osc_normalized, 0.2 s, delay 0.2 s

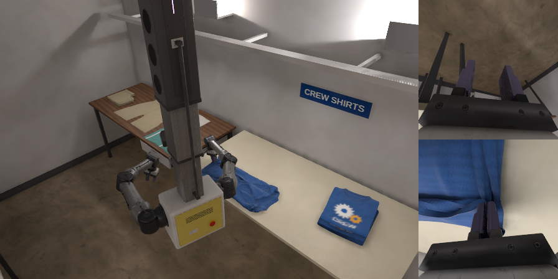R 630 -469 35, -23 -6 -97, 91 34 -23, 3. L 657 52 66, 18 16 -97, 70 67 24, 44. Base. Camera -1106 402 1529, 75 -36 -55, -47 -88 -7

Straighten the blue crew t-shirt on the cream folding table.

[0.000, 0.000, 0.000, 0.000, 0.000, 0.000, 1.00, 0.000, 0.000, 0.000, 0.000, 0.000, 0.000, 0.07, 0.000, 0.000, 0.000]
